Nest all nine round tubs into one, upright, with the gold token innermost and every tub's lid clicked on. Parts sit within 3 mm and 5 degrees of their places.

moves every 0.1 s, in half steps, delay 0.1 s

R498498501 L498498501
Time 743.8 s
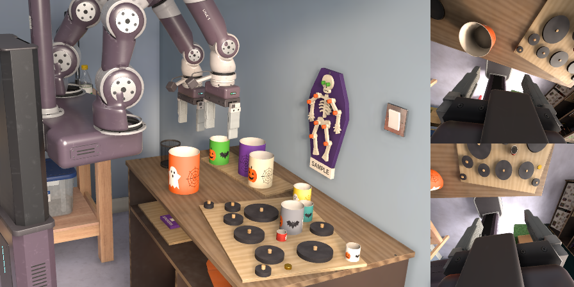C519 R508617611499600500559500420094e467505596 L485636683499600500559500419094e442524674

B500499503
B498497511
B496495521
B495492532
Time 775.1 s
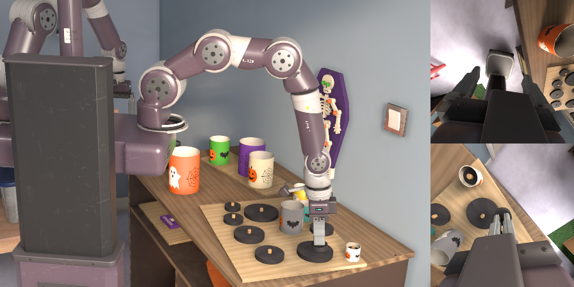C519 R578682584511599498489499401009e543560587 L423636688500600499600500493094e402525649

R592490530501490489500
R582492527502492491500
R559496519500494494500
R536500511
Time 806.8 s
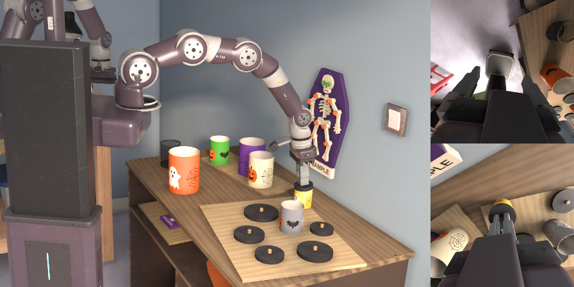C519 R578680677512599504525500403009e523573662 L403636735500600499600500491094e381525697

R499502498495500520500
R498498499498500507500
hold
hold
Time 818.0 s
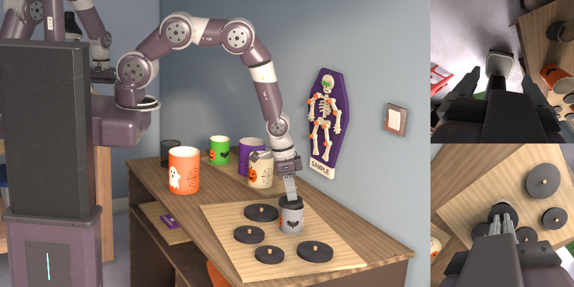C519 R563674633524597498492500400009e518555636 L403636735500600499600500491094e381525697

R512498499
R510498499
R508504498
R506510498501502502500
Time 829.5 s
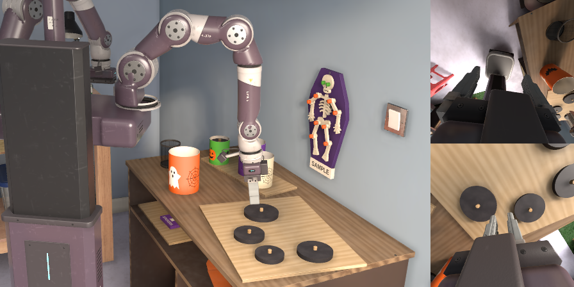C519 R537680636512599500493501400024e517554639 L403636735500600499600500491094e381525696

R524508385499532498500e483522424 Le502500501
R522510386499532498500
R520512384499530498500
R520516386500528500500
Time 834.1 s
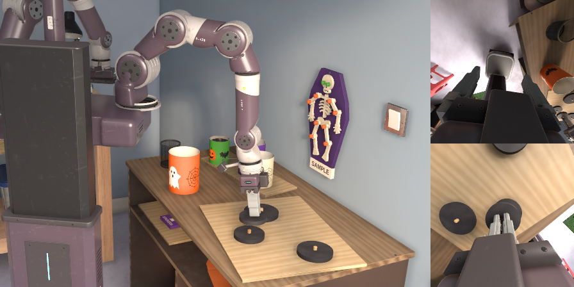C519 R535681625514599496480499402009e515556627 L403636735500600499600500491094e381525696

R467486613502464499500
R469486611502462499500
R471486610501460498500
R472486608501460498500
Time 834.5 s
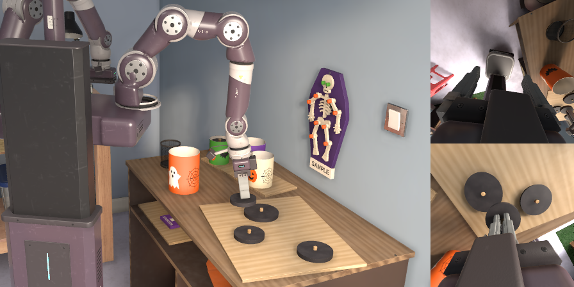C519 R528678648516599500506499400009e513552645 L403636735500600499600500491094e381525696

R474486607504460499500
R474486607504460499500
R476484608502458499500
R477484610502460499500
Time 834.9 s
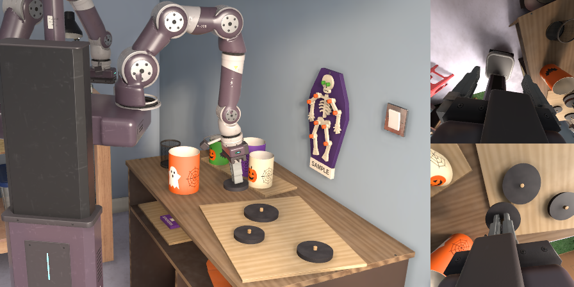C519 R523675670516599505534499406009e509550663 L403636735500600499600500491094e381525696

R479484612504462499500
R480484614504464499500
R482484613504466499500
R482484615504466499500
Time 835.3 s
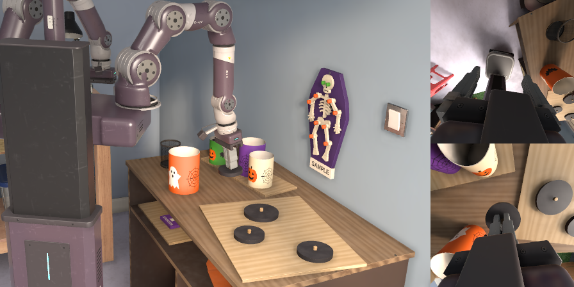C519 R519672694515598510558500419009e501548678 L403636735500600499600500491094e381525696

R482486615502470499500
R484484614501472498500
R484484614503476497500e462512544 Le500502500
R485484616504478499500
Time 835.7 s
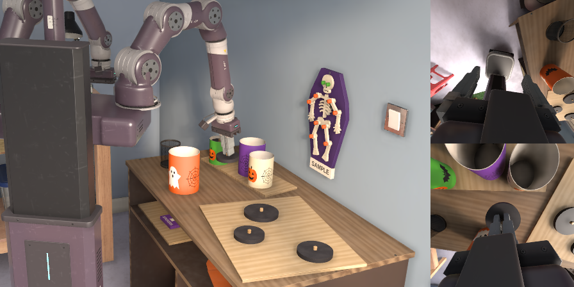C519 R517670717513598514574500433009e493548689 L403636735500600499600500491094e381525696

R487484616504478499500
R489484617504480499500
R493486616502484499500
R495486616502484499500
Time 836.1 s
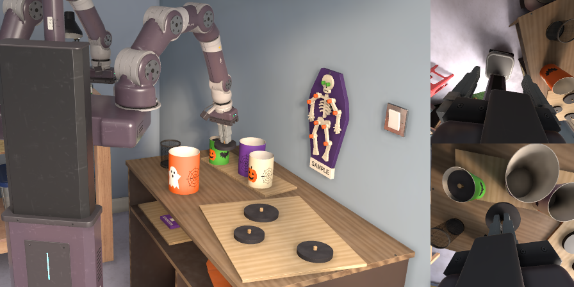C519 R515667742512598517583500445009e487552698 L403636735500600499600500491094e381525696

R495488609504486499500
R497490601504488499500
R498496575504492499500
R499502548
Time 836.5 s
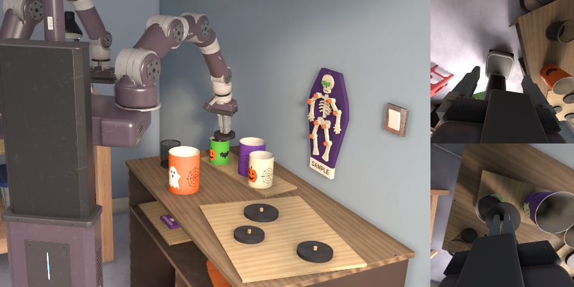C519 R514665764510598519588500453009e484560707 L403636735500600499600500491094e381525696

R498502523502498499500
hold
hold
hold
hold
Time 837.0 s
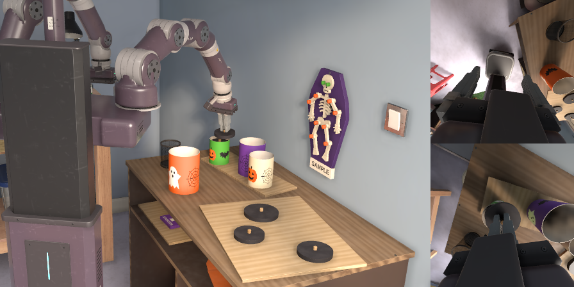C519 R514666769510597520589500454009e484565709 L403636735500600499600500491094e381525696

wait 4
R499496496
hold
hold
hold
R489500497502498499500
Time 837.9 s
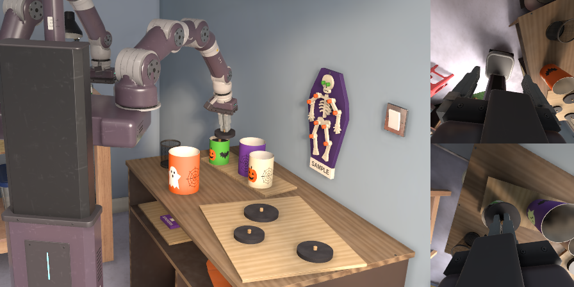C519 R515666768510597520589500454009e484565709 L403636735500600499600500491094e381525696

R479504498502496499500
R473508499500496500500
R471510500500496500500
R482514501
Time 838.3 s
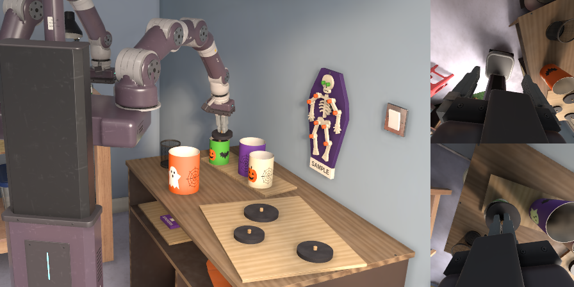C519 R511667768510597521590500456009e482565710 L403636735500600499600500491094e381525696

R494514502500498500500
R501508504
R502502506
R503498510
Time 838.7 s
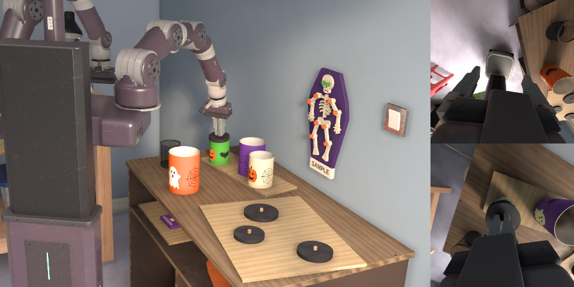C519 R509670769509597521590500457009e482567711 L403636735500600499600500491094e381525696

R503498510
R502502508
R502508506500500500500
R501510504491500505500
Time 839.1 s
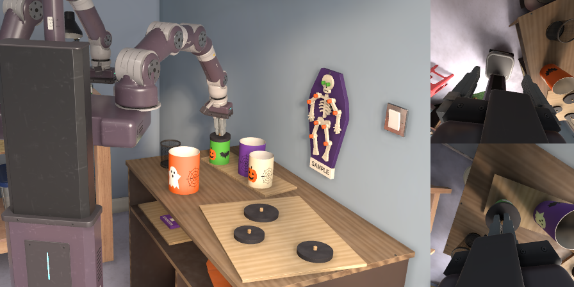C519 R510671771509597521590500457009e482570711 L403636735500600499600500491094e381525696

R501506504481500507500
R500502500485500506500
hold
hold
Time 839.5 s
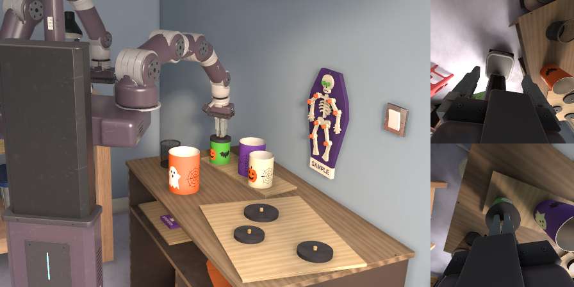C519 R511673772505599511590500457009e483577713 L403636735500600499600500491094e381525696

hold
hold
R498512499
R498524499
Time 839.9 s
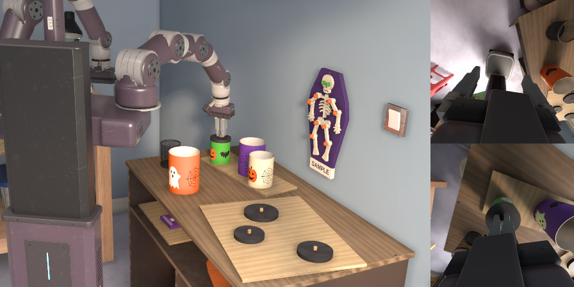C519 R511673772505599511590500457009e483577713 L403636735500600499600500491094e381525696

R498528499
R497536497
R497536497
hold
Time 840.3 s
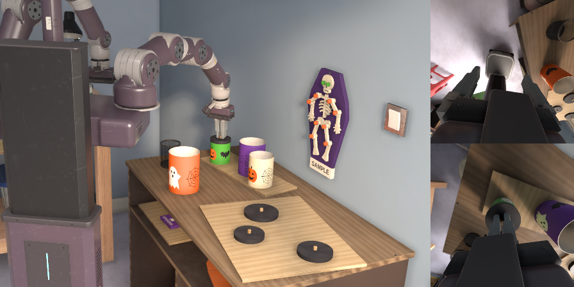C519 R511674773506599512590500457009e483581713 L402636734500600499600500491094e381525696

R499522496
R498504494
R498476494
R498442494
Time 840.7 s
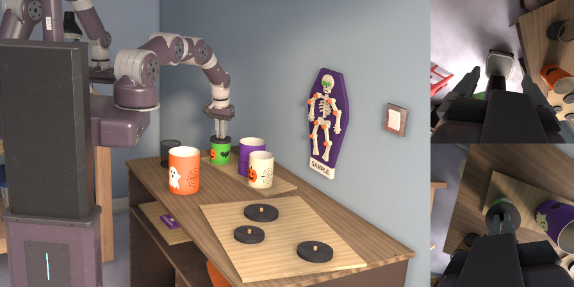C519 R511674773506599512590500457009e483580713 L403636735500600499600500491094e381525696

R501406489500502500500
R504392476500504500500
R511388466500506500500
R520398453498508501500
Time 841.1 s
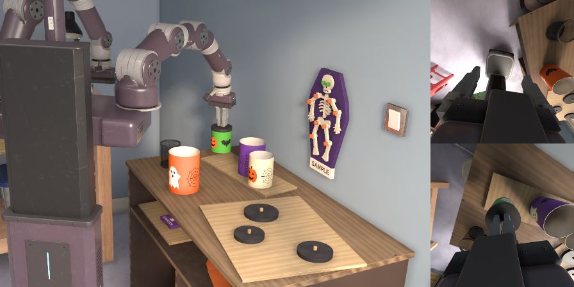C519 R512659771505599512590500456009e483564711 L403636735500600499600500491094e381525696

R531414439498512501500
R539430425498514501500
R547448414500518500500
R553466406500522500500
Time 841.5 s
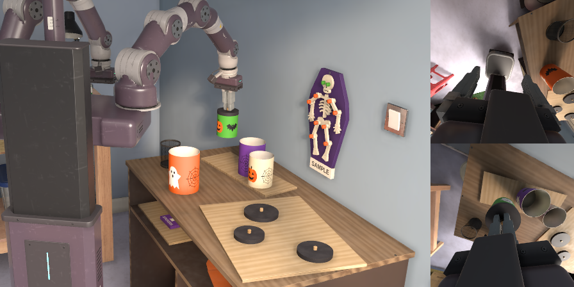C519 R518641759506599511586501449009e484546702 L403636735500600499600500491094e381525696

R559482407498524499500
R565492407498524499500
R568500410500524500500
R569504412500524500500
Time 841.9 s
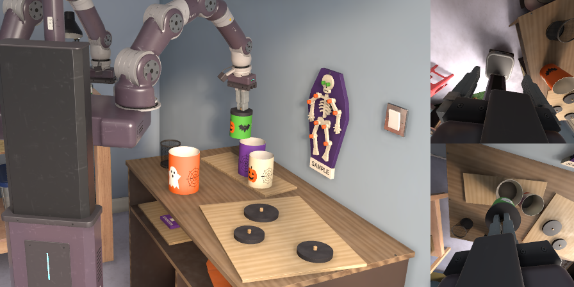C519 R531637740508599510576500436009e490538691 L403636735500600499600500491094e381525696

R569510419499524498500
R563516428498522499500
R544520450498516499500
R525520470499510498500
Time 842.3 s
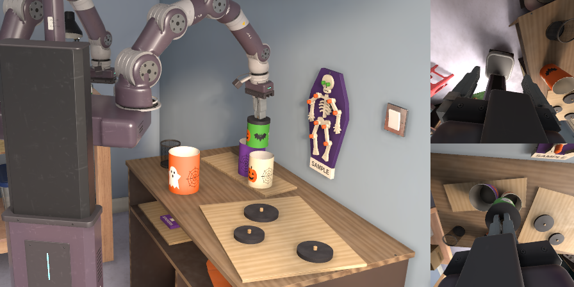C519 R545640723509599508565501424009e498539683 L403636735500600499600500491094e381525696

R509512487
hold
hold
hold
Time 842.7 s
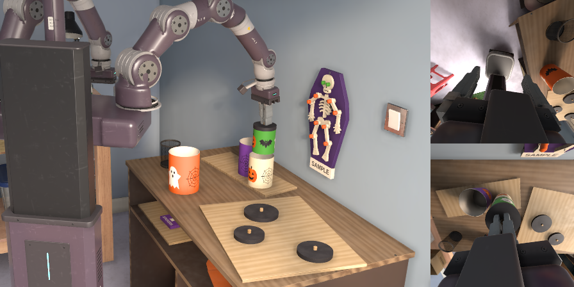C519 R549643720510599508561500421009e500541682 L403636735500600499600500491094e381525696

hold
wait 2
R493506498
R489518497
R491538496
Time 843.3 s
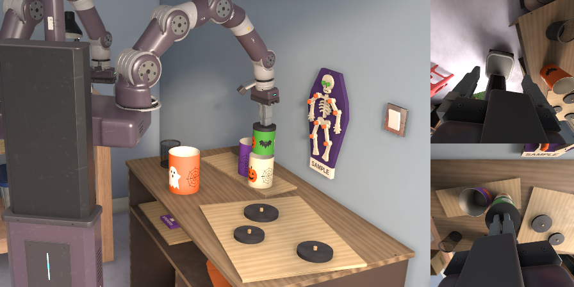C519 R548644720510599508561500421009e500541683 L403636735500600499600500491094e381525696

R498556499
R498568499
R498570499
R497564497
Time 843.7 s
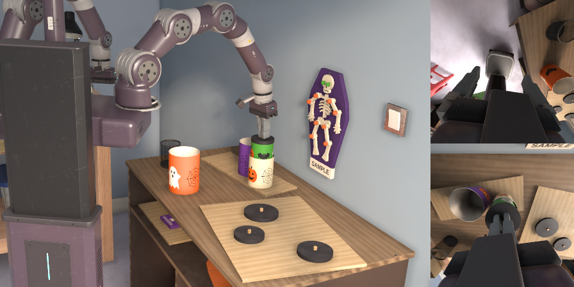C519 R548657720510599507561500421009e503549685 L403636735500600499600500491094e381525696

R497558497
R497544497
R498532499
R498524499
